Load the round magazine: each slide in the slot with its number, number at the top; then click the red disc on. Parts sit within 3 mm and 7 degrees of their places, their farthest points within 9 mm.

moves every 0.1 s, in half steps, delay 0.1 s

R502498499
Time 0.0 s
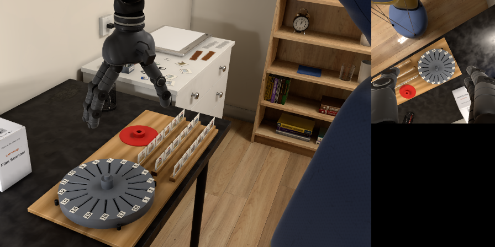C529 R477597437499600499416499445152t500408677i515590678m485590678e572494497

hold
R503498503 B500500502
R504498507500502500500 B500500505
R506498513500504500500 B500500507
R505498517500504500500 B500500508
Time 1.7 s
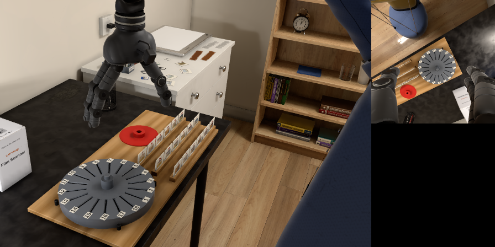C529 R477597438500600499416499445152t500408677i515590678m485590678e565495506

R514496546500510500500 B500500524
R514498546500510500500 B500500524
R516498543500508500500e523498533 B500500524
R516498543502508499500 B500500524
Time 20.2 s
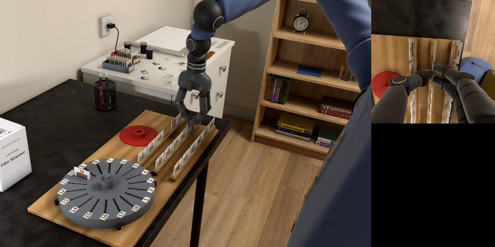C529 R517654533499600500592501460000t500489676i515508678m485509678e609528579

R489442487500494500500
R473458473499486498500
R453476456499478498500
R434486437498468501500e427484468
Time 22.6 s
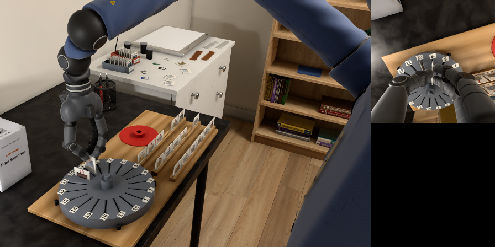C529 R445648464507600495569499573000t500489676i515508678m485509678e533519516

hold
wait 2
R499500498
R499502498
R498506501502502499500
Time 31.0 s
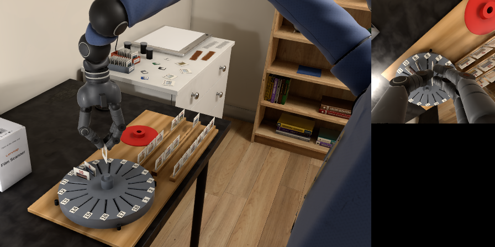C529 R454643471505600493591498541000t500490676i515509678m485509678e542518529

R490520488501496502500
R496514495501498502500
R499508496
R501502497
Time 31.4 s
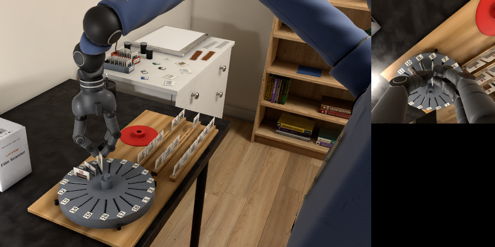C529 R451648469505600493590499544000t500490676i515509678m485509678e538521527

R501500497
hold
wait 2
R499498498
R498502501
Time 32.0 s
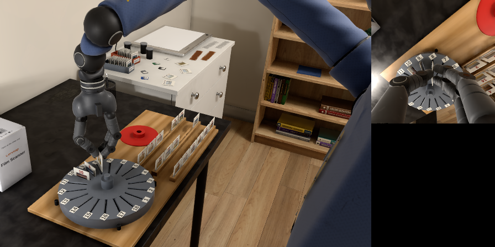C529 R452648469504600493590499544000t500490676i515509678m485509678e538521527

R498506501
R498508501
R498508501
R501508497505500503500
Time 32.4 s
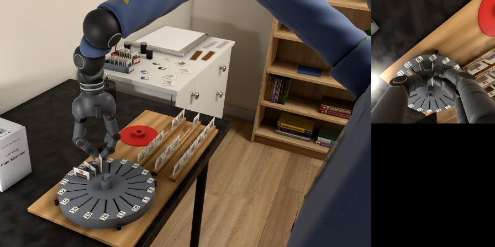C529 R451650470504600493590499544000t500490676i515509678m485509678e538522527

R503508495509500503500
R504506492509500503500
R502508493508500504500
R502510493506500505500
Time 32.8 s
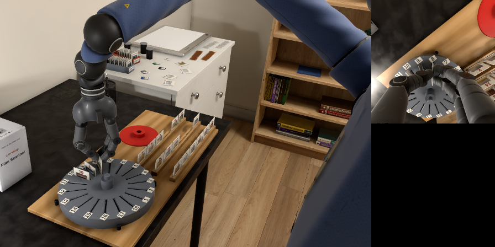C529 R451652469502600498590499544000t500490676i515509678m485509678e537522525

R502510493505502503500
R501510496
R499510498
R499508498
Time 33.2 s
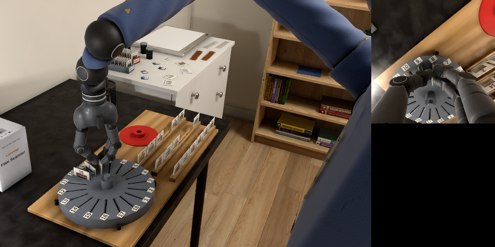C529 R451654468501600501590499543000t500490676i515509678m485509678e535522524

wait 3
Rt500505498i500496499m500496499
Rt500499500i500501500m500501500
Rt500498500i500502500m500502500
Rt500497500i500503500m500503500
Rt500497500i500504500m500504500
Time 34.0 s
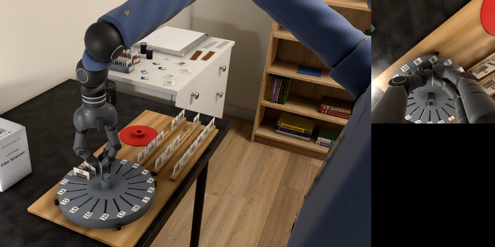C529 R451656468501600501590499543001t500488676i515511678m485511678e535523524

Rt500497500
Rt500497500i500503500m500503500
Ri500502500
Rt500498500
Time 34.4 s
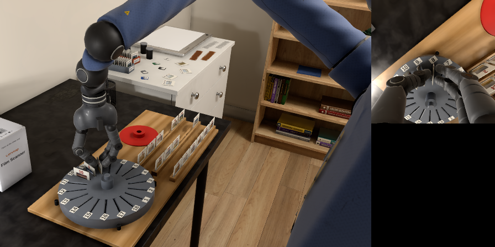C529 R451656468501600501590499543008t500484676i515515678m485515678e535523524

Ri500501500m500501500
R501494497
R501486497
R508476499500502500500
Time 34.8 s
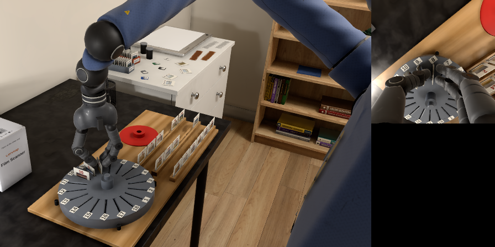C529 R451655468501600501590499543010t500483676i515516678m485516678e535523524

R518466505500506500500e519480507
R539466511500516500500
R564474516500526500500
R586486525500534500500
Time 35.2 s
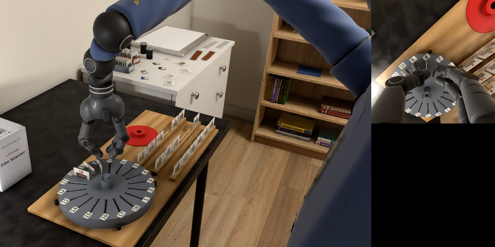C529 R457649470500600500593500536010t500483676i515516678m485516678e540519526

R602494531500540500500
R611498532500544500500e568502577
R613498532500546500500e573500571
R611498532500546500500e574504567
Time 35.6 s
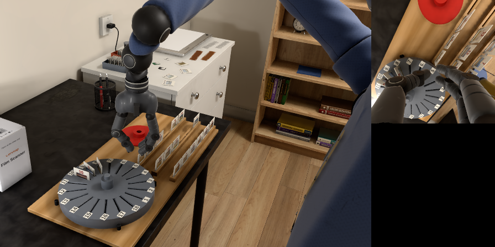C529 R479648477499600500600501506011t500483676i515516678m485516678e554518542

R613500532499546498500e575508566
R604500530499542498500
R592504525501538497500
R571510519501530497500
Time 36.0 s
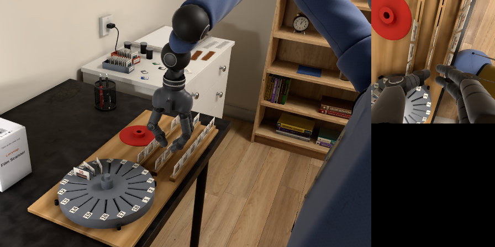C529 R502648485498600500596502473011t500483676i515516678m485516678e570518556

R550518512501520497500
R532526507500512500500
R518528503500506500500
R508522499e495514506
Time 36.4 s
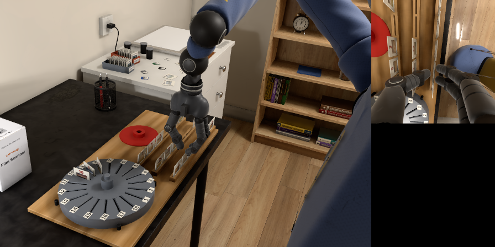C529 R512653488498600500592502460011t500483676i515516678m485516678e577522563

R501516497
R501508497
R501502497500502500500
hold
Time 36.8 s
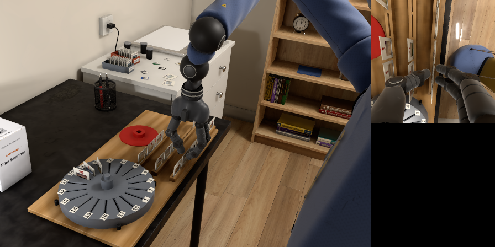C529 R513656488499600500591501460011t500483676i515516678m485516678e576524563

hold
R499498498
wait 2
Ri500499500
Rt500504500i500495500m500495500
hold
Rt500504500i500495500
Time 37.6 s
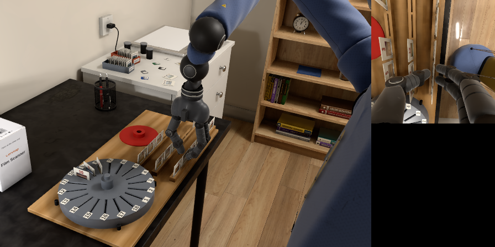C529 R513657488499600500591501459009t500483676i515515678m485515678e576524564

Rt500504500i500495500m500495500
Rt500504500i500495500m500495500
Rt500502500
Rt500504498i500497498m500498498
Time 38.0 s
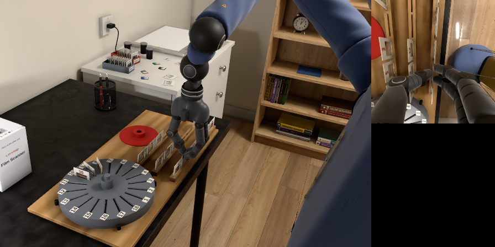C529 R513656488499600500591501459000t500488677i515509678m485510678e576524564

Rt500508496i500495497m500495497
Rt500512494i500492496m500493496
Rt500510495
R501490497t500510496m500492497
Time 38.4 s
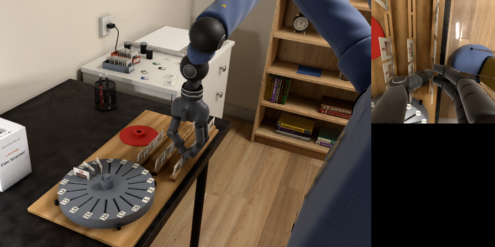C529 R513657488499600500591501459000t500489676i515509678m485509678e576524564

R501476497t500510496i500491496
R501456497
R501438497e529466493
R492434494500498500500e525464488
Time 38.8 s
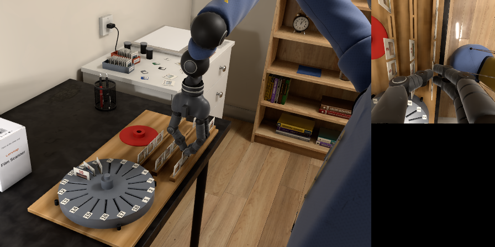C529 R513653488499600500591501459000t500489676i515509678m485509678e579521563

R478444490500494500500
R455464485499488498500
R432480477497480499500
R409490470496474499500e442504468
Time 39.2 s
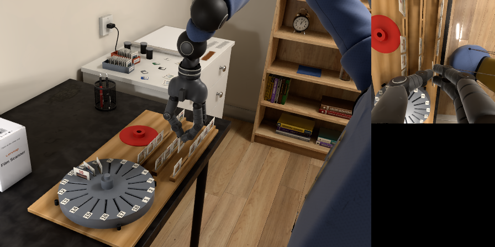C529 R508640486499600500593501463000t500489676i515508678m485509678e580515559

R392496465494470500500e430506459
R383498461494468502500e422508451
R380498460494466502500e420512448
R390502463494468502500e424514446
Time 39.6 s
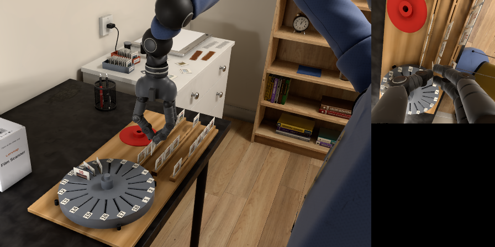C529 R486640479500600496599499484000t500489676i515508678m485509678e565515550

R402508468496472501500
R423514474496478501500
R443524480496484501500
R463526489499490503500
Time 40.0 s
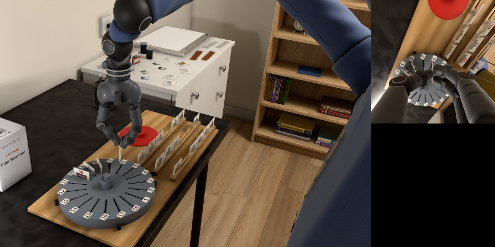C529 R465641473503600492600498505000t500489676i515508678m485509678e550518538

R479524492501494502500
R492520494
R497514497
R499506498
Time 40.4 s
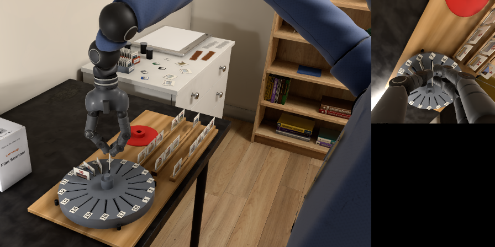C529 R459647471503600492599498511000t500489676i515508678m485509678e544522535

hold
hold
R501498497
hold
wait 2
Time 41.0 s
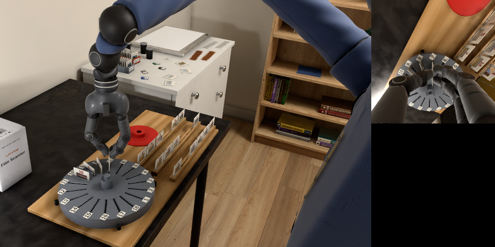C529 R459648471502600492599499511000t500489676i515508678m485509678e544523535

R501500497
R500504500499502503500
R499506503
R499508504
R500508500504500499500
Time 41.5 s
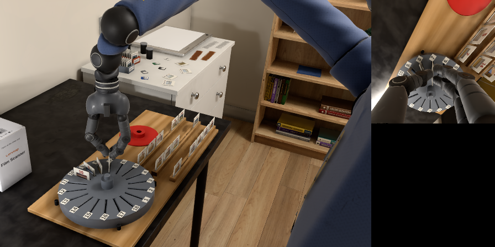C529 R458650472501600491600500510000t500489676i515508678m485509678e544524537

R501508496508500499500
R501508491509500501500
R501508491509500501500
R500508494509500501500
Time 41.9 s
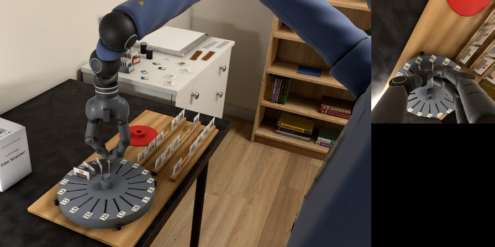C529 R459652471501600496600499510000t500489676i515508678m485509678e542524534

R500508494
R500510494504502501500
R501510497
R501508497
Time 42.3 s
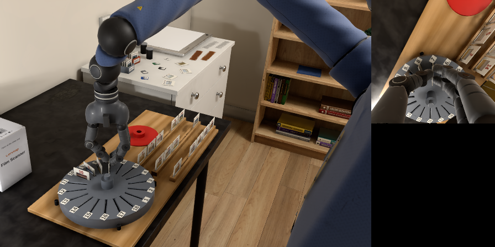C529 R458654470501600500600499509000t500489676i515508678m485509678e540523531

R499506498
Re496500495
hold
hold
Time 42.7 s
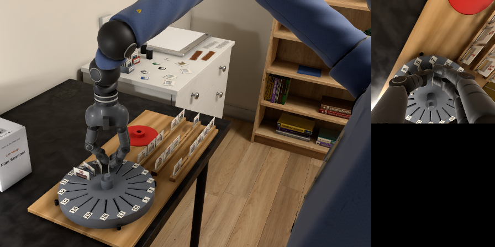C529 R458656471501600500600499509000t500489676i515508678m485509678e539524531

hold
Rt500505498i500496498m500496498
R501498497t500499500i500499500m500499500
Rt500498500i500502500m500502500
Rt500497500i500503500m500503500
Rt500497500i500504500m500504500
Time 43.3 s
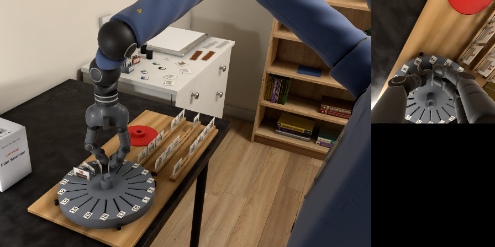C529 R458656470500600500600500509001t500487676i515510678m485510678e539524530

Rt500497500i500504500m500504500
Ri500504500m500504500
Rt500498500i500503500
hold
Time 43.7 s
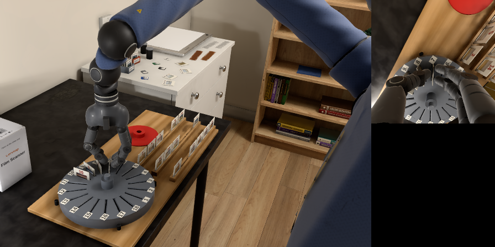C529 R458656470500600500600500509007t500484676i515514678m485514678e539524530

hold
R501494497i500501500
R501486497
R504476505
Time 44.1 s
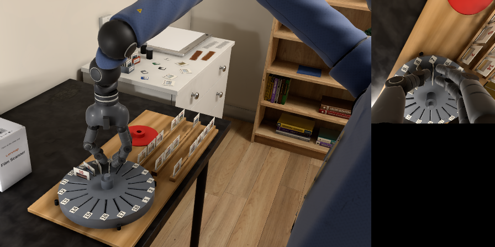C529 R458655470500600500600500509010t500483676i515516678m485516678e539523530

R511466515500502500500
R523466533500508500500
R537474551500512500500
R550486572500516500500
